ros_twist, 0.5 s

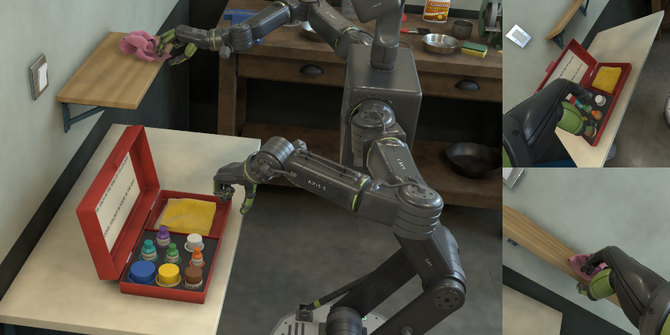R 610 -214 1154, 68 0 -73, 73 1 68, 23, tips 15 28 124, 23 65 126, 6 66 125, -10 40 66, -22 39 59. L 339 338 1054, 8 -6 -100, -78 62 -10, 39, tips 15 -20 125, 23 -74 125, 6 -74 125, -10 -40 66, -22 -40 59. Base. Camera 210 1626 1965, 6 -84 -53, -99 -10 5

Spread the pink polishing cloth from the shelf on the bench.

right_twist: {linear: {x: 0.000, y: -0.001, z: 0.007}, angular: {x: 0.00, y: 0.00, z: 0.00}}
right_gripper: {position: 0.007}
right_thumb: {thumb_x: 0.000, thumb_y: 0.015, thumb_z: -0.003}
right_index: {index_x: 0.000, index_y: -0.009, index_z: -0.001}
right_middle: {middle_x: 0.000, middle_y: -0.009, middle_z: -0.002}
right_ring: {ring_x: 0.000, ring_y: 0.000, ring_z: -0.002}
right_little: {little_x: 0.000, little_y: 0.000, little_z: 0.000}
left_twist: {linear: {x: 0.000, y: 0.000, z: 0.000}, angular: {x: 0.00, y: 0.00, z: 0.00}}
left_gripper: {position: 0.040}
left_thumb: {thumb_x: 0.000, thumb_y: 0.000, thumb_z: 0.000}
left_index: {index_x: 0.000, index_y: 0.000, index_z: 0.000}
left_middle: {middle_x: 0.000, middle_y: 0.000, middle_z: 0.000}
left_ring: {ring_x: 0.000, ring_y: 0.000, ring_z: 0.000}
left_little: {little_x: 0.000, little_y: 0.000, little_z: 0.000}
cmd_vel: {linear: {x: 0.000, y: 0.000}, angular: {z: 0.000}}
